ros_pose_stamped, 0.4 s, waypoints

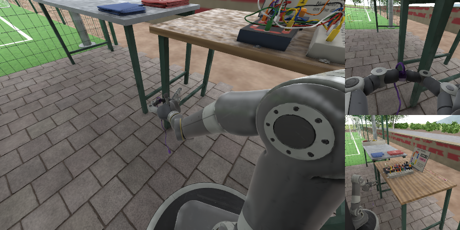R 541 418 496, 71 67 -20, 69 -72 3, 7, tips 0 -17 157, 30 125 157, 0 14 160, -30 119 162. Base. Head 17 46. Camera 17 181 968, 67 21 -72, 30 -96 0
pose: {position: {x: 0.5414, y: 0.4185, z: 0.4964}, orientation: {x: -0.717, y: -0.297, z: -0.590, w: 0.224}}
gripper: {position: 0.0070}
thumb: {thumb_x: 0.0000, thumb_y: -0.0165, thumb_z: 0.1571}
index: {index_x: 0.0303, index_y: 0.1249, index_z: 0.1568}
middle: {middle_x: 0.0000, middle_y: 0.0138, middle_z: 0.1597}
ring: {ring_x: -0.0303, ring_y: 0.1185, ring_z: 0.1625}
base: {forward: 0.0000, left: 0.0000, turn_left: 0.000}
head: {pan: 0.301, tilt: 0.798}

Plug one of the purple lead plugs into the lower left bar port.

pose: {position: {x: 0.5177, y: 0.4949, z: 0.4964}, orientation: {x: -0.735, y: -0.313, z: -0.561, w: 0.217}}
gripper: {position: 0.0000}
thumb: {thumb_x: 0.0000, thumb_y: 0.0061, thumb_z: 0.1420}
index: {index_x: 0.0303, index_y: 0.1265, index_z: 0.1557}
middle: {middle_x: 0.0000, middle_y: -0.0223, middle_z: 0.1314}
ring: {ring_x: -0.0303, ring_y: 0.1202, ring_z: 0.1614}
base: {forward: 0.0001, left: 0.0000, turn_left: 0.000}
